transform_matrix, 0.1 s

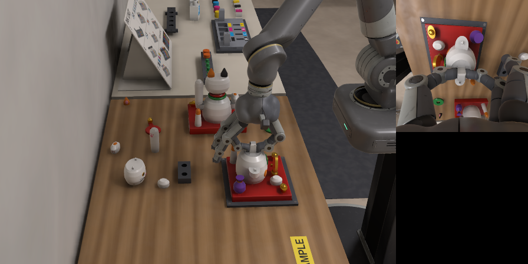R 460 231 106, 5 0 -100, 100 0 5, 10, tips 0 -19 156, 30 95 176, 0 14 158, -30 94 176. Base. Camera 647 1365 904, -3 -84 -54, -100 4 0
matrix: -0.005 0.999 0.053 0.460 1.000 0.004 0.003 0.231 0.002 0.053 -0.999 0.106; gripper: 0.010; thumb: 0.000 -0.019 0.156; index: 0.030 0.095 0.176; middle: 0.000 0.014 0.158; ring: -0.030 0.094 0.176
base: 0.000 0.000 0.000

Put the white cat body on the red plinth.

matrix: -0.006 0.999 0.049 0.460 1.000 0.006 0.000 0.230 -0.001 0.049 -0.999 0.096; gripper: 0.000; thumb: 0.000 -0.001 0.147; index: 0.030 0.095 0.177; middle: 0.000 -0.015 0.140; ring: -0.030 0.095 0.176
